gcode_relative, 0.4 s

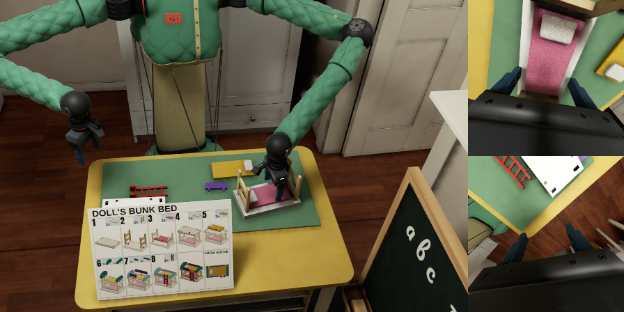R 637 -423 223, 0 1 -100, 79 -61 0, 76. L 802 189 73, 0 0 -100, -100 -7 0, 94. Base. Camera 1832 -283 1360, -67 21 -71, 26 97 4

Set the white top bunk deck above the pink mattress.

T1 G91 G1 X24.7 Y2.4 Z-24.6 A5.0 B0.4 C-9.4 S40.1
T2 G91 G1 X0.0 Y-2.6 Z98.7 A-0.4 B0.3 C-1.0 S94.1
